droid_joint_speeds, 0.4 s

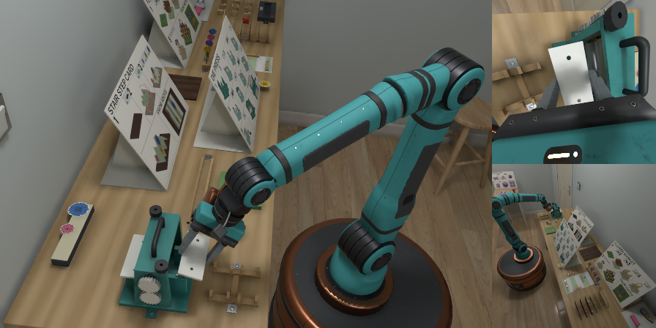R joints -12 -11 119 -5 41 124, 638 107 913, 51 5 -86, 81 -34 47, 55. Camera 801 752 1783, -28 -69 -66, -95 30 9

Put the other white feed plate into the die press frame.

[0.02, 0.03, 0.02, 0.01, -0.05, -0.03, 0.59]
